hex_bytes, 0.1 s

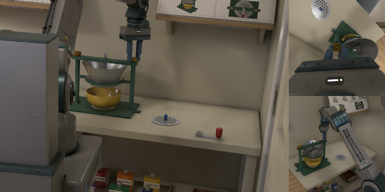R -14 431 1791, 0 100 0, -87 -1 -49, 25. Camera 1468, 2 31 95, 100 -6 0

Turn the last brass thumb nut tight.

8058098008007FDA74D2B
